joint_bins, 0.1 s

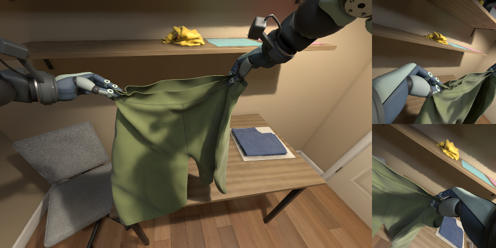R joints 161 33 61 84 69 -38 -24, 485 -162 1359, 0 34 -94, 100 -1 0, 0, tips 19 56 96, 17 69 108, 4 34 103, -11 56 102. L joints 147 63 71 107 36 -26 11, 481 140 1361, 0 -91 -42, -100 0 0, 0, tips 9 -33 105, 18 -41 105, 3 -43 107, -11 -38 102. Torso joints 768. Base. Head -5 38. Camera 144 -6 1514, 78 -7 -62, -8 -100 0

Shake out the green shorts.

127 128 128 127 128 128 128 0 128 128 128 128 128 128 128 128 128 128 128 128 127 128 128 127 128 128 128 0 128 128 128 128 128 128 128 128 128 128 128 128 128 128 128 128 128 128
